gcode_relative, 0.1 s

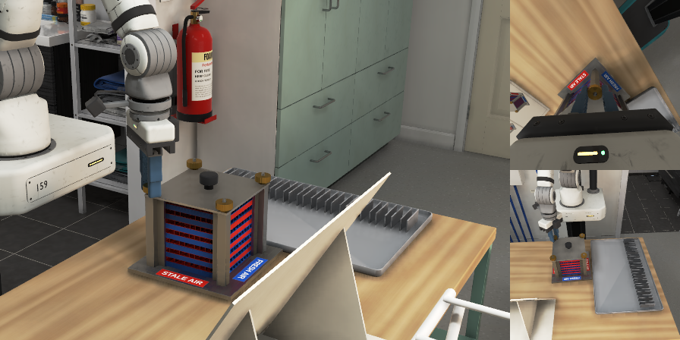R 452 -78 156, 0 0 -100, -81 58 0, 25. Base. Camera 1181 -1059 643, -45 82 -35, 87 49 3

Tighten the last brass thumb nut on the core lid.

G91 G1 X0.0 Y0.0 Z0.0 A0.0 B0.0 C0.0 S0.1
